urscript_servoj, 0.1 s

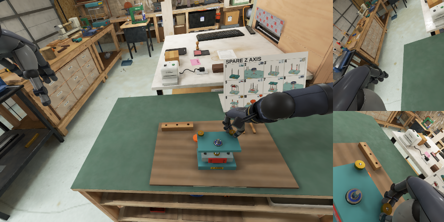R joints 41 64 -71 122 22 -64 74, 463 -253 167, 1 1 -100, 100 -6 1, 16, tips 16 31 124, 24 61 125, 6 64 125, -10 42 56, -22 42 51. L joints 85 45 -56 102 62 -96 46, 584 223 497, 0 0 -100, -100 0 0, 96, tips 15 12 123, 21 -106 124, 4 -106 125, -13 -107 122, -28 -104 102. Torso joints 907. Base. Camera 188 96 646, 72 -26 -64, -44 -89 -13
servoj([0.7133, 1.1112, -1.2425, 2.1374, 0.3890, -1.1189, 1.2843]) # right
rq_move(212) # right
set_thumb([0.016, 0.031, 0.124]) # right
set_index([0.024, 0.061, 0.125]) # right
set_middle([0.006, 0.064, 0.125]) # right
set_ring([-0.010, 0.042, 0.056]) # right
set_little([-0.022, 0.042, 0.051]) # right
servoj([1.4762, 0.7909, -0.9785, 1.7807, 1.0887, -1.6837, 0.8091]) # left
rq_move(0) # left
set_thumb([0.015, 0.012, 0.123]) # left
set_index([0.021, -0.106, 0.124]) # left
set_middle([0.004, -0.106, 0.125]) # left
set_ring([-0.013, -0.107, 0.122]) # left
set_little([-0.028, -0.104, 0.102]) # left
set_torso([0.907])
set_base([0.000, 0.000, 0.0000])

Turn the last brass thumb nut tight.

servoj([0.7007, 1.0691, -1.2214, 2.1384, 0.3652, -1.2527, 1.3921]) # right
rq_move(251) # right
set_thumb([0.015, 0.048, 0.118]) # right
set_index([0.023, 0.053, 0.122]) # right
set_middle([0.006, 0.053, 0.121]) # right
set_ring([-0.010, 0.042, 0.057]) # right
set_little([-0.021, 0.042, 0.051]) # right
servoj([1.4772, 0.7880, -0.9797, 1.7811, 1.0874, -1.6855, 0.8115]) # left
set_base([0.000, 0.000, 0.0001])
